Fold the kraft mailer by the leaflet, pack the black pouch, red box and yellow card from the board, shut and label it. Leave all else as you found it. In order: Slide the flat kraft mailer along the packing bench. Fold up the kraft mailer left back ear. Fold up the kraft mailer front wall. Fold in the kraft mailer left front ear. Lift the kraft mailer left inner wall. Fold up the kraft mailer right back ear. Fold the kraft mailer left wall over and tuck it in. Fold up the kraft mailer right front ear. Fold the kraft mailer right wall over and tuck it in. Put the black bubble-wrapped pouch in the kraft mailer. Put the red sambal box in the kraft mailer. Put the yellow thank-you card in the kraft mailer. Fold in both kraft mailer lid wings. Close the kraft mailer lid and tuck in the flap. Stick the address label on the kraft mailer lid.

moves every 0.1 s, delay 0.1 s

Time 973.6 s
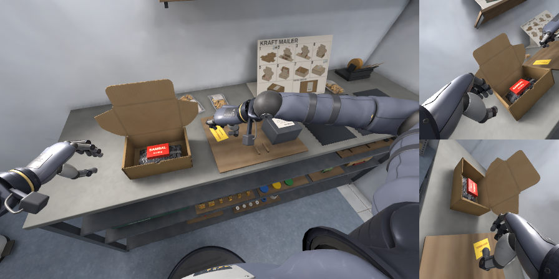C550 R512612356499596528405490530024t517519607i517572607m506543574r490540566l478539560e609558311 L418598313520589540494542409029t515476624i521432626m504431625r488430622l472428609e362554205 E484550

R510511534505482498500t501508500i501495500
R501513538505481498500t499497500i500498500
R495516539505481497500t500503498i501491497m500500498r500500498l501500498
R492517538506482497500t500500499i500498500m500501500r500500501l501500500
R488518535506482498500t501502500m500500501r500500501
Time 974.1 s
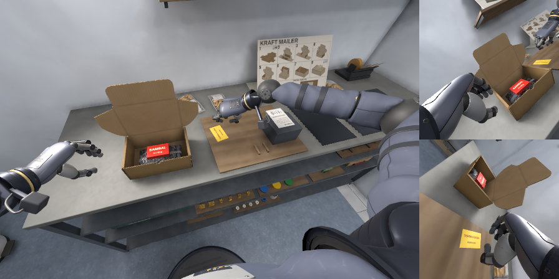C550 R514619376492593535400493495011t517527606i518563606m506543573r490540565l479539559e605560314 L418598313520589540494542409029t515476624i521432626m504431625r488430622l472428609e363554205 E484550

R483520532505481498500t500502500i500498500m500500501r500500501
R479521530505481497500t501509497i502491496m500500497r500500497l500500498
R476522528506482497500t500501500i500501500m500501500r499500500l499500500e453517520
R480518520505486498500m500500501r500500501l500500501e461510515
R491508509m500500502l500500501
